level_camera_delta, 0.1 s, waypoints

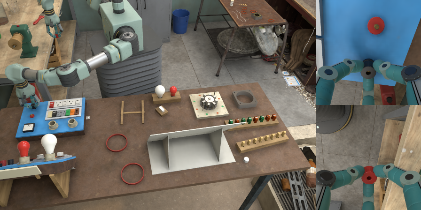R -669 904 1480, 0 100 -1, -97 0 24, 17, tips 0 -15 146, 14 9 146, -15 9 146. L -694 1028 955, 0 100 0, -67 0 -74, 16, tips 0 17 146, 13 -8 146, -14 -8 147. Base. Camera 1903, 0 73 68, 100 -1 0

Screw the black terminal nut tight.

R500500500500501500486t501508496i486492493m511495495 L499499500501608500486t500488494i485509491m517510490 B501500499
